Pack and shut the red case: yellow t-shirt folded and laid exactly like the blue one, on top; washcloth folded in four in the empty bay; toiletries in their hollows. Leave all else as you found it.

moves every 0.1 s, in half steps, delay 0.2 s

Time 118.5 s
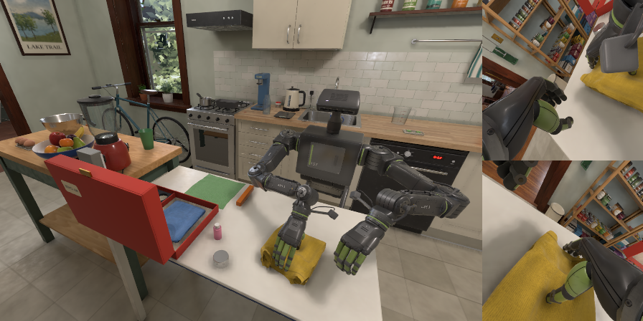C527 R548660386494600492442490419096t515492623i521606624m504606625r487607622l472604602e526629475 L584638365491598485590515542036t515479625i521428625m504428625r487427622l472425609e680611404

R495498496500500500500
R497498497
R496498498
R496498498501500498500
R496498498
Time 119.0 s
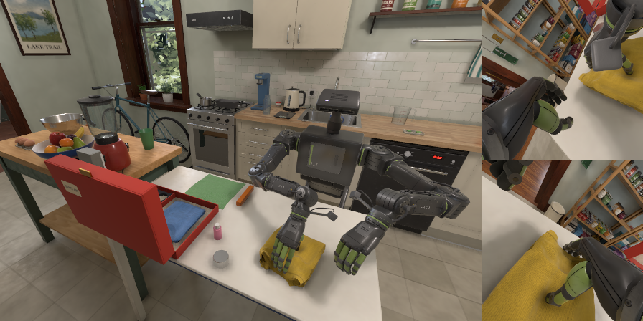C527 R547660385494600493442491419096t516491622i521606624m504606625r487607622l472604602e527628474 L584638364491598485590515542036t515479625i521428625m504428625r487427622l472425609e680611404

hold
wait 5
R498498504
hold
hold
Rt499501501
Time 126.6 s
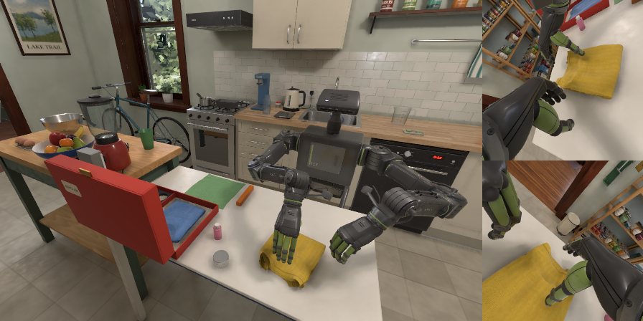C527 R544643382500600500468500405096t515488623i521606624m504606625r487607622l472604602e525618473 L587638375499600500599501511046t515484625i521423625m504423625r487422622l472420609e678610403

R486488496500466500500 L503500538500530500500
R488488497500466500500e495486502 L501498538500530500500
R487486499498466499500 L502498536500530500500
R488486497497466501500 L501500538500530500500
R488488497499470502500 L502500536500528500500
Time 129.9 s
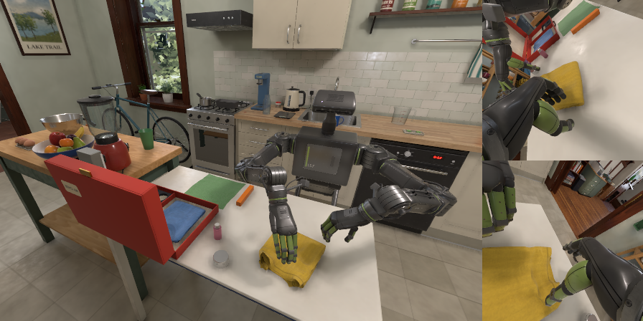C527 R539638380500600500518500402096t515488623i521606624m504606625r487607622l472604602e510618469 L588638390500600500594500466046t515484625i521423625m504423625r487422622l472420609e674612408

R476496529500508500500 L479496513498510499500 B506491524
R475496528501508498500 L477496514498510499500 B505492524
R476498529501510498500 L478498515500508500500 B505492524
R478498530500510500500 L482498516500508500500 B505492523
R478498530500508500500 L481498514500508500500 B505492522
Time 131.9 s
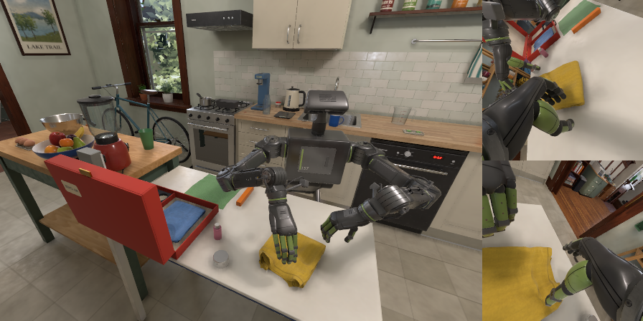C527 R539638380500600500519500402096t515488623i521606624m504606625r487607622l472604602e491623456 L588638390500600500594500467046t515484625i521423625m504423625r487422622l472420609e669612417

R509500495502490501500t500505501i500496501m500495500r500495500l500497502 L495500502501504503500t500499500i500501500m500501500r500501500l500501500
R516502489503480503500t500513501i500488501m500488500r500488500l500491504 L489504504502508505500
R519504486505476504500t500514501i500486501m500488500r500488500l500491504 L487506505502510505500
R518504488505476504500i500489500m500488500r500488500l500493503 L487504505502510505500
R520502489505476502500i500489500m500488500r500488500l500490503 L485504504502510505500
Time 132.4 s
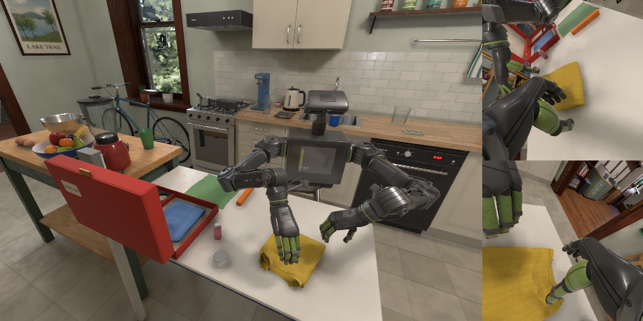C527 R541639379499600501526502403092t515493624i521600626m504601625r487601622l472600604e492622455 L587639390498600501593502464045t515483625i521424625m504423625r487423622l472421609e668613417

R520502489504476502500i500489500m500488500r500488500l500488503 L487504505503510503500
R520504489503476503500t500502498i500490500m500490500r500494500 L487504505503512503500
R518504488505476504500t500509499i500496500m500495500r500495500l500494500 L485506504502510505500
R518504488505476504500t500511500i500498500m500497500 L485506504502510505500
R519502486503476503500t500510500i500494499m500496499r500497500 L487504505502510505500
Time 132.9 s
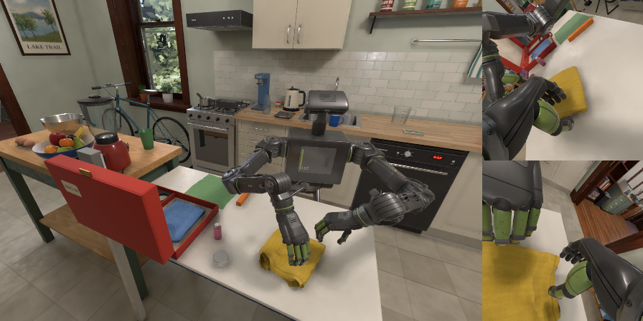C527 R546640375495600506547507412062t515504625i521581626m504581625r487582622l472584609e498621450 L582640391494600504589507455044t515483625i521424626m504424625r487423622l472421609e663615417

R518504488503476503500t500503500i500499500m500499500 L487504505502510505500
R520504489505476504500t500510499i500495500m500497500 L487504505504510506500
R520504489505476502500t500499500i500502500m500501500 L487504505504510506500
R518502488504476502500t500498500i500502500m500501500 L487504505502510505500
R518504488503476503500 L485504504502510505500
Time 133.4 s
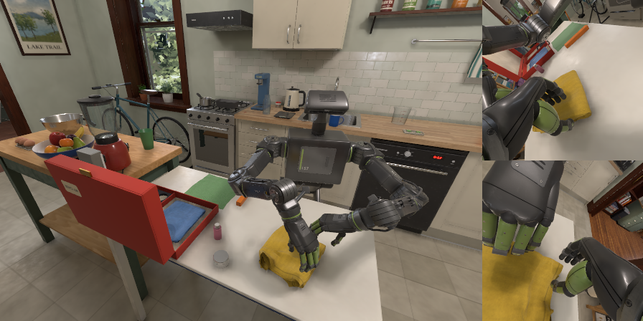C527 R551642372490599509566513426045t515517624i521576625m504577625r488579622l472581609e505619445 L578642392489599507584513447044t515483625i521424626m504424625r487423622l472421609e658617416

R517504490505478504500 L487506505502510505500
R513510495 L492510503
R504516500500496500500 L499516502500502500500
R499520502 L501518503
R499518502 L501518503
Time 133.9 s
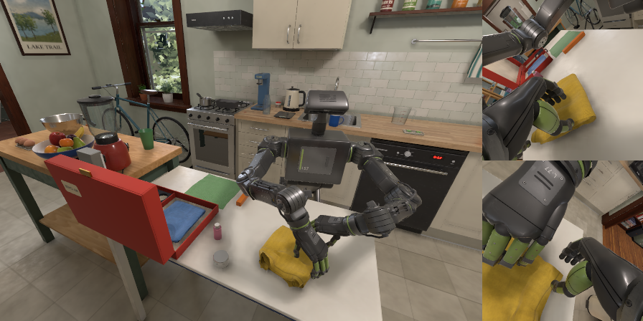C527 R555644368486598511578517440048t515515624i521578625m504578625r488579622l472581609e513616440 L575644393486598511578518441044t515483625i521424626m504424625r487423622l472421609e653619416

R502518501 L501518503
R501520503 L501518503
R501520503 L501518503
R499516502 L501516503
R501510503 L502510501
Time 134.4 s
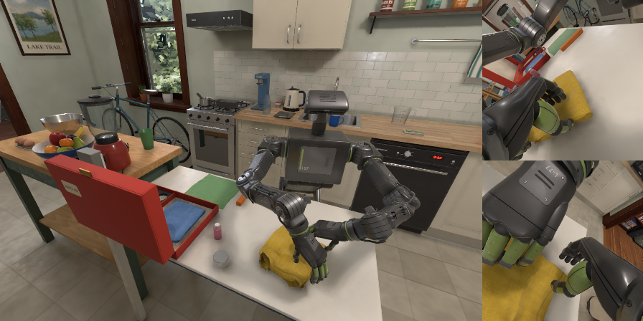C527 R555650369486599510579517441048t515515624i521578625m504578625r488579622l472581609e513620441 L575650393486598511578518440044t515483625i521424626m504424625r487423622l472421609e653622417

R501502503
hold
hold
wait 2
R504496502
hold
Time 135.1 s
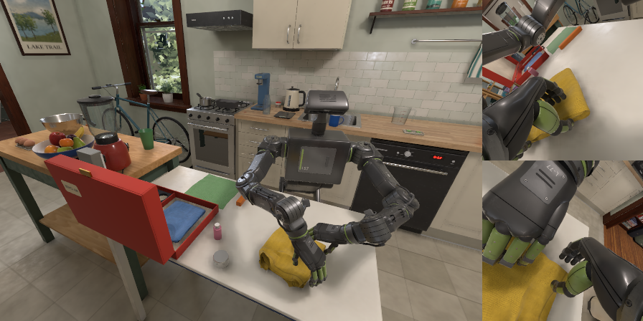C527 R555653369487599510578517440048t515515624i521578625m504578625r488579622l472581609e513621442 L575652393486598511578518440044t515483625i521424626m504424625r487423622l472421609e654623417

hold
hold
R501506503 L501506503
R501514503501500503500 L501514503
R499518502 L502518501
R500518500 L502516501501500503500e502504501
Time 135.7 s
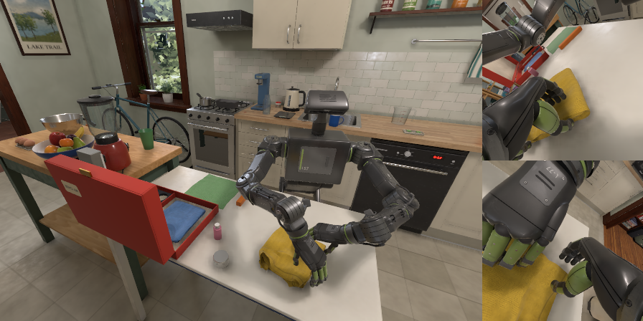C527 R555653368487599510578517440048t515515624i521578625m504578625r488579622l472581609e513622442 L575653393486598511578518440044t515483625i521424625m504424625r487423622l472421609e654624417

R500518500 L501516503
R501516503502500501500 L502516501
R501512503 L501512503
R501508503 L501506503
R501504503 L501504503
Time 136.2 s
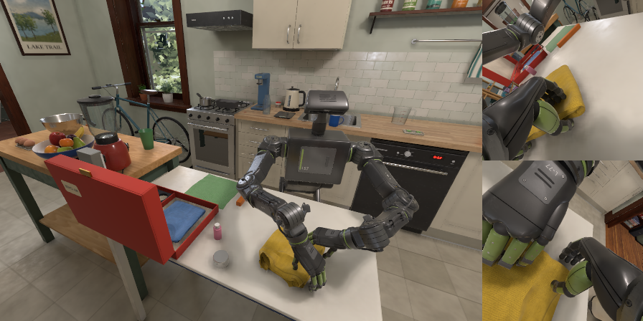C527 R555658368485598512578519441048t515515624i521578625m504578625r488579622l472581609e513624442 L575658393485598511578519440044t515483625i521424625m504424625r487423622l472421609e654626418

R501502503 L502504501
R502502501 L502504501
R500504500 L501506503
R499506502 L501510503
R501504503 Lt500501500
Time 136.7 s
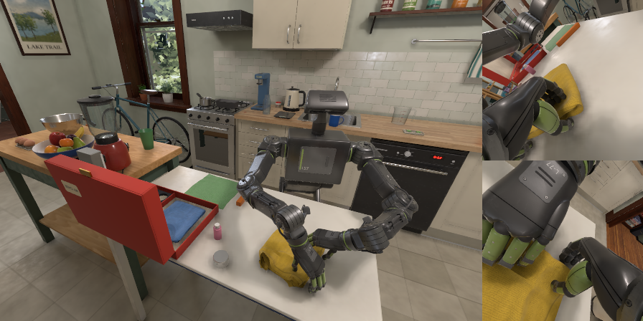C527 R555660369485598512578519441048t515515624i521578625m504578625r488579622l472581609e514625442 L575659393485598511578519440043t515482624i521424625m504424625r487423622l472421609e654626418

L501512503
hold
L499510502502500501500i499500500
hold
hold
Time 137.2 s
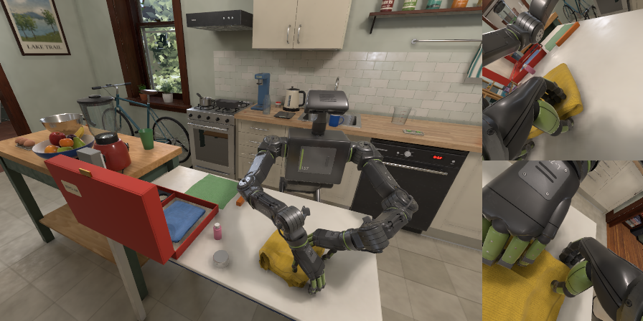C527 R555661369485598512578519441048t515515624i521578625m504578625r488579622l472581609e514625442 L575659393485598511578518440043t515482624i521424625m504424625r487423622l472421609e654626418

L501512503
Lt499502501
R500500500
R498500499 Li501500500
hold
hold
Lt499503500
hold
Ri500501500
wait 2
R499502502499500502500t500505500i500495500m500495500r500495500l500494500 L501506503503500503500t500497500i500505500m500505500r500505500l500506500
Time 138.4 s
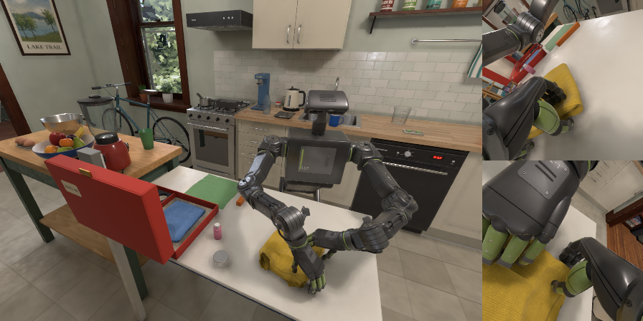C527 R555661368485598512578519441048t515515624i521578625m504578625r488579622l472581609e514625442 L575659393485598511578519440044t515482624i521424625m504424625r487423622l472421609e654626418

R498504504501500503500 L498504504507500505500t500496500
R496504505502500505500t500505500i500495500r500495500l500494500 L498502505506500507500i500505500m500505500r500505500l500506500
R495504507504500506500t500504500i500495500m500496500r500495500l500494500 L495504507506500507500t500496500i500505500m500505500r500505500l500505500
R494504508506500507500t500504500i500495500m500496500r500495500l500494500 L495504507506500507500t500496500i500505500m500505500r500505500l500505500
R493504506506500507500t500504500i500495500m500496500r500495500l501495500 L495504507506500507500i500505500m500505500r500505500l500505500
R493504506506500507500t500504500i500496500m500496500r500495500l501495500 L495506507507500510500t500496500i500506500m500505500r500505500l500505500
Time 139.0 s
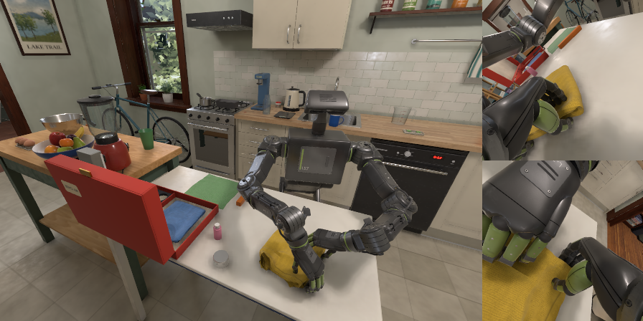C527 R555662369483598513578521441037t515520624i521573625m504573625r488573622l472573609e514625442 L574659393481597514577523441034t515479624i521430626m504429625r487429622l472428609e654628418

R495504507507500510500t500504500i500496500m500496500r500495500l500495500 L495506507509500510500t500496500i500506500m500505500r500505500l500505500
R496504505507500510500t500504500i500496500m500496500r500495500l500495500 L495506507509500510500i500506500m500505500r500505500l500505500
R496504505509500510500t500504500i500497500m500496500r500495500l500495500 L496506505510500511500t500497501i500506500m500505500r500505500l500505500
R493504506510500513500t500505500i500497501m500496500r500495500l500495500 L498508505513500515500t500497501i500506500m500505500r500505500l500505500
R496504505511500516500t500505500i500498501m500496500r500494500l500495500 L497510507514500517500t500497501i500507500m500506500r500505500l501505500
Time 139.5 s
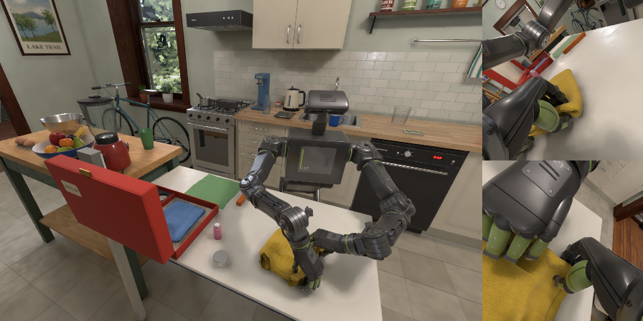C527 R553662370477596518576529442024t515526624i521564625m504566625r488565622l472565609e516623440 L573659394473594520575533443020t515473624i521438626m504437626r487437622l472437609e654631419

R496506505512500516500t500505500i500497501m500496500r500494500l500495500 L497510507512500516500t500496500i500507499m500506499r500505500l501505500
R496508505514500519500t500505500i500496500m500495500r500494500l500495500 L495512507510500513500t500496500i500509499m500506499r500506500l500505500
R493508506511500516500t500506499i500496500m500496500r500494500l500495500 L495512507506500507500t500496500i500508498m500506499r500506500l500505500
R491508505507500510500t500506500i500496501m500496501r500494500l500495500 Lt500501500i499504498r500506500l500505500
R491506505504500506500t499507500m500496501r500494500l500495500 L495512507m500506499r500507499l500505500
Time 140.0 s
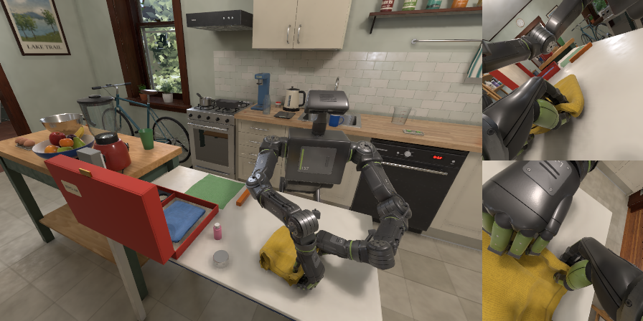C527 R552662371464589527571545446011t515532625i521557625m504559625r488556622l472557609e524618437 L572659395461587529569549447007t515466624i522444627m504444626r487445622l473444609e653635421

R494506504t499502499i500495500m500496500r500495499l501495500 Lm500507499
Ri500497500m500494500
Ri500499499m500494499 Lt501491498i500508497m500503498
Rm500494499r500499500 Lt503474491i499517493m501508495
Rt501514497i500494498m500497498 Lt506459480i497525488m501512493
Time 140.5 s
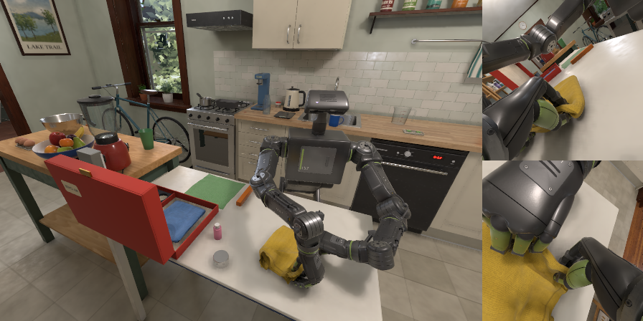C527 R552662371460587530569550447007t515531626i521552626m504554626r487548622l472550609e526617436 L571659395460587530569550447006t514469624i521448626m504448627r487451622l472451609e653636421

Rt503532489i499486494m501494496 Lt507455475i498527485m501514492
Rt505546477i498478488m501490493
Rt506550473i496475487m501487493 Li497528485r502508496
hold
Ri496474486 Lt506457476
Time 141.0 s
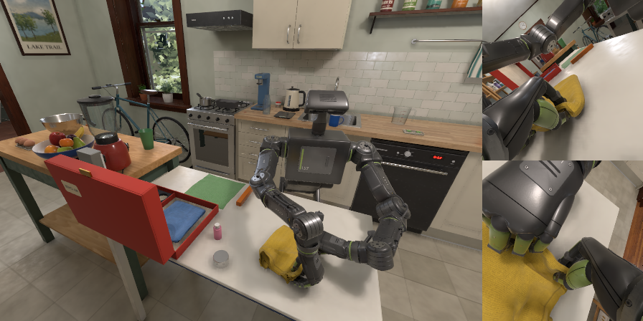C527 R551662372460587530569550448003t516532625i523550626m504551625r487547622l473549609e526617436 L571659395460587530569550447003t515466624i521448626m508448626r487451622l472451609e653636421

Rt506548472i496473485m500486492
hold
hold
hold
hold
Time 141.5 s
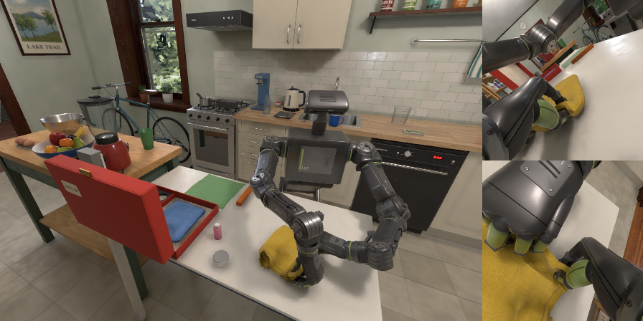C527 R551662372460586530569550448002t516533625i522551626m505551626r487547622l473549609e526617436 L571659395459586530569550448003t516465624i522448626m509448626r487453622l472451609e653636421

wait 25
R497492501499500497500 L501496503500500496500
R497480501496500494500 L500480504497500492500
R497472503494500493500 L498474505496500494500
R494470508494500493500e476492505 L497472507496500494500
R494470508496500494500e478486506 L494470508496500494500
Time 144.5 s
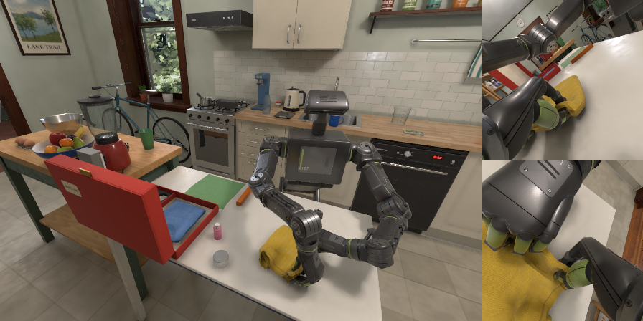C527 R551660371462588529570548447002t516533625i522551626m504551626r487547622l473549609e525617437 L571657395462588529570547447003t516465624i522448626m509448626r487453621l472451609e653635420

R492470508495500496500e481490505 L494468508495500496500e500476491
R492470509495500496500 L492468509495500496500
R490468509496500494500 L492468509496500494500
R489468510496500494500 L491468511496500494500
R488468512496500494500 L491468511495500496500
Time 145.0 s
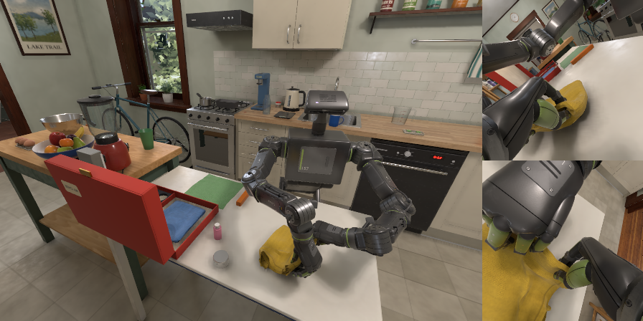C527 R549653373467591525572542445002t516534625i522551626m504551626r487547622l473549609e518615438 L569650397467591525572542445003t516465624i522448626m509448626r487454621l472451609e654629419

R488470512496500494500 L489468510495500496500
R486468511496500494500 L486470511496500494500
R485470513495500496500 L485470513494500493500
R485470513495500496500 L487470514494500493500
R485472515496500494500 L486470516495500496500
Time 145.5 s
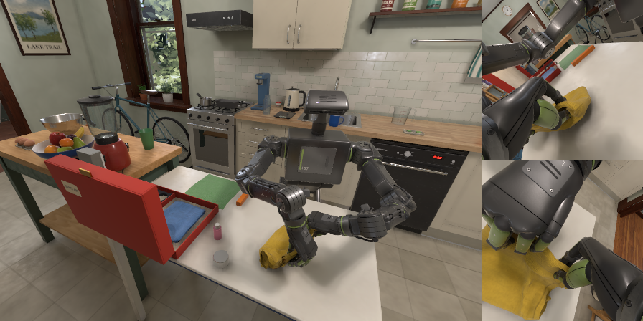C527 R546645375472594521575535443002t516534625i522551626m504551626r487547622l473549609e512614441 L566642399472594521574535443003t516465624i522448626m509448626r487454621l472451609e651624417

R485472515496500494500 L484472517495500496500
R482474516496500494500 L482474516496500494500
R482474516496500494500 L483474514496498494500
R479474517495500496500 L482474516495498496500
R481474518495500496500 L483474519495500496500
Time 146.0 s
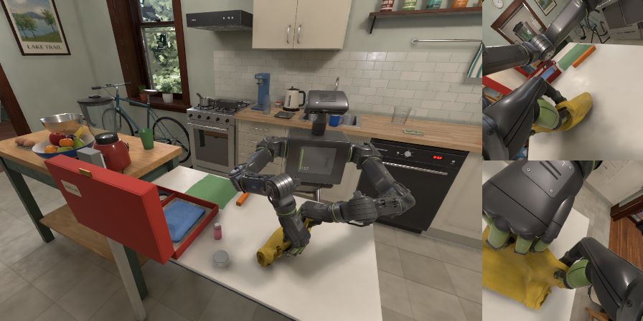C527 R542638379478596517576528442002t516534625i522551626m504551626r487547622l473549609e505613444 L561635403478596517576528442003t516465624i522448626m509448626r487454621l472451609e648619416

R481476518496500494500 L483476519496500494500e483472499
R481476518496500494500 L481476518496500494500
R481476518496498494500 L481476518495500496500
R481476518496500494500 L481476518495500496500
R481478518495500496500m501485492 L481476518496500494500
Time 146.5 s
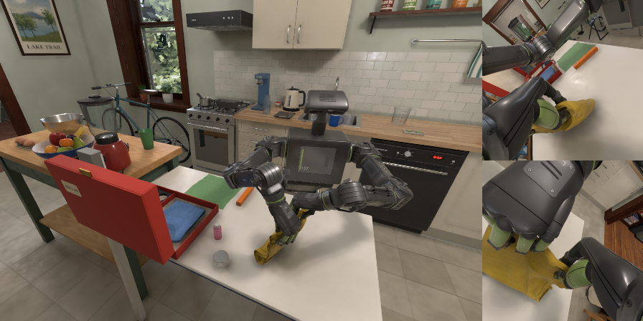C527 R536631383483598513578522441002t516534625i522551626m504551626r487547622l473549609e499613448 L556629407483598513578522441003t516466624i522448626m509448626r487454621l472451609e643612416

R481476518495500496500 L484476517496500494500
R482476516496500494500 L484476517495500496500
R485476515496500494500t506547473 L484476517493500495500
R485474515495500496500 L486476518496500494500
R485474515495500496500 L487474514496500494500
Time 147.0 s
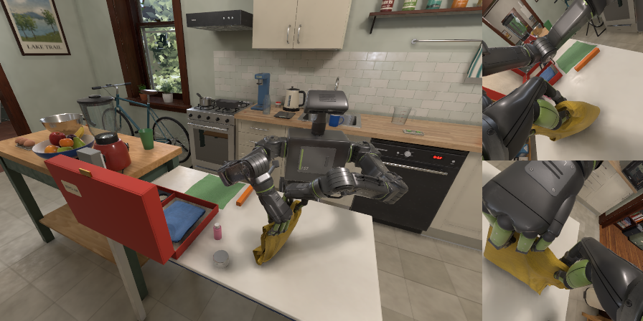C527 R531626387488599509579515440002t516534625i522552626m504551626r487547622l473549609e493613453 L551623411488599509578515440003t516466624i522448626m509448626r487454621l472451609e638606417

R487474514496500494500 L488474512495500496500e482468507
R490476513496500494500 L490476513495500496500e486466507
R495482507 L496484509
hold
hold
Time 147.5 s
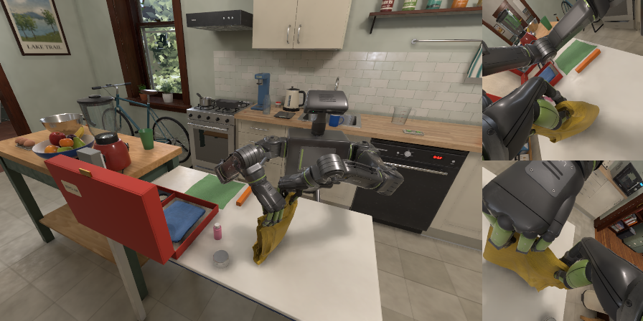C527 R527620390493600505579508439002t516534625i522552626m504551626r487547622l473549609e489613456 L547617414493600505579509439003t516466624i522448626m509448626r487454621l472451609e633599419

hold
R501498503
hold
hold
hold
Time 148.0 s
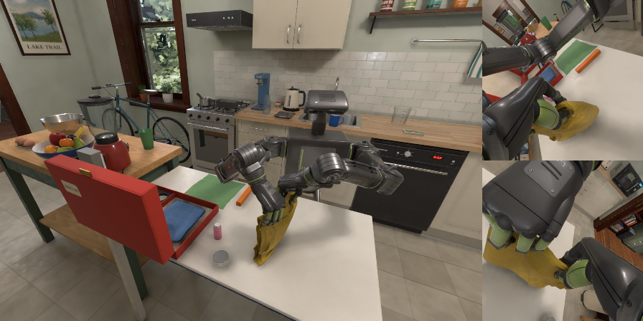C527 R527620390493600505579509439002t516534625i522552626m504551626r487547622l473549609e489612456 L547617414493600506579509439003t516466624i522448626m509448626r487454621l472451609e632598419

hold
hold
hold
hold
hold
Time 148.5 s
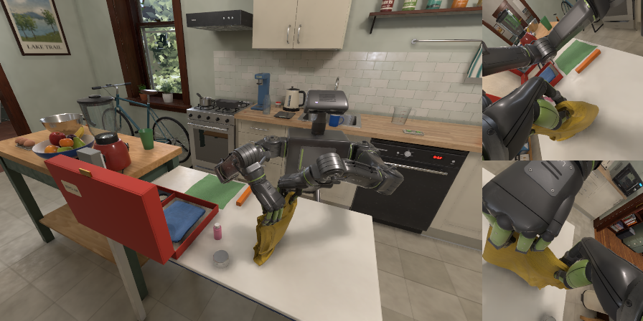C527 R527620390493600505579509439002t516534625i522552626m504551626r487547622l473549609e489612456 L547617414493600506579509439003t516466624i522448626m509448626r487454621l472451609e632598419

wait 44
R518498495501498503500 L519498497501498503500
R533500490504496506500 L532500492503496503500
R541502487506496507500 L540502489504496506500
R541504487504496506500 L537504490504496506500
R538508488504496506500 L534508491504496506500
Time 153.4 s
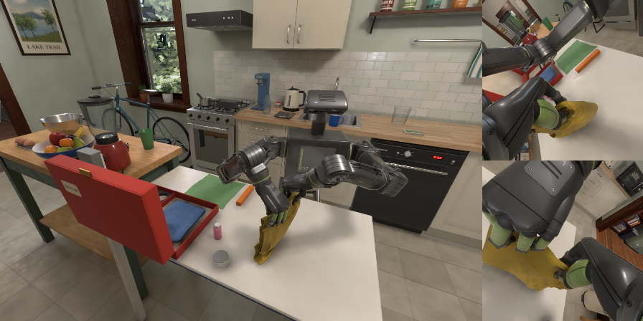C527 R531620388491599507580512441002t516534625i522552626m504551626r487547622l473549609e492611454 L551617412491599507580511441003t516466624i522448626m509448626r487454621l472451609e636599418

R538510488504496506500 L534510491504496506500
R538512488504498506500e522490484 L536512492505496504500
R538514488504498506500e526492481 L536514492505496504500
R537516490504496506500e529496480 L536516492504496506500
R537518490504496506500 L534518491504496506500
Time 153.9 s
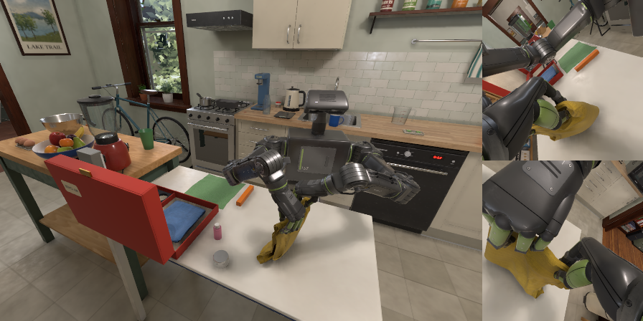C527 R541623385485598511581519444002t516534625i522552626m504551626r487547622l473549609e499609448 L560621410485598510581518444003t516466624i522448626m509448626r487454621l472451609e647605416

R537520490502496505500 L534520493504498506500
R534524491502496505500 L531524494504498506500
R530524491504498506500 L529524493504496506500
R530524491504498506500 L529524493504496506500e535524504
R532526492503496508500 L528526495504496506500e537520505
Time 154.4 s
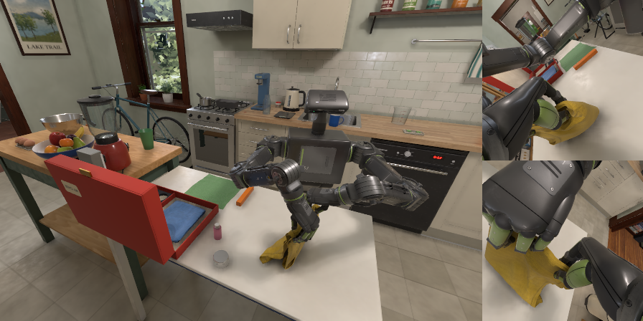C527 R550629382479597513582525448002t516534625i522552626m504551626r487547622l473549609e506610444 L568627407479597513581525447003t516466624i522448626m509448626r487454621l472451609e657613416

R529526493503496508500 L528528495504496506500e530528507
R529526493504496506500 L526530496504496506500e529530508
R527530492504496506500 L524530495504496506500
R525532493502496505500 L523530497504496506500
R524532495502496505500 L523530497504496506500
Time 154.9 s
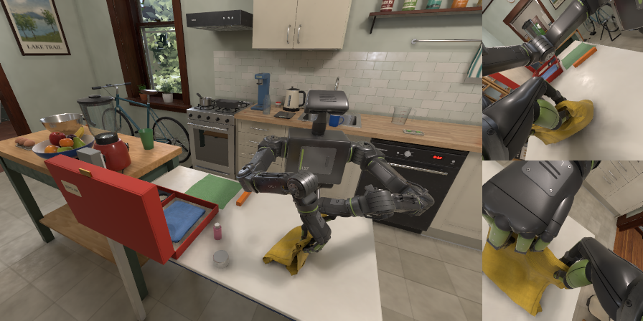C527 R558637379473595517581532451002t516534625i522552626m504551626r487547622l473549609e514611440 L575635405473595516581532451003t516466624i522448626m509448626r487454621l472451609e666620418

R521532496504498506500 L521532496504498506500
R519530495503498508500 L519532497504498506500
R519530497503498508500 L516530498504498506500m496515492
R516530498504500506500 L515530500504500506500
R513530499502500505500 L515530500504500506500
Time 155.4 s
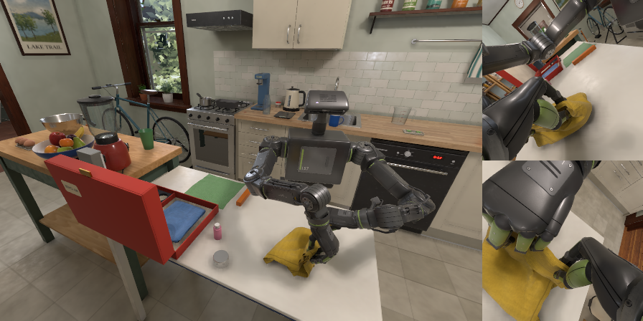C527 R564646378467592519581538455002t516534625i522552626m504551626r487547622l473549609e521613438 L580644404467592519581538455003t516465624i522448626m509448626r487454621l472451609e673628421

R512528499502500505500 L513530499502500505500
R511528500504500506500 L511528500502500505500
R509528500504500506500 L508528501504500506500t506457475
R506526501504500506500 L508526501504500506500
R504524502503500508500 L505526502504498506500
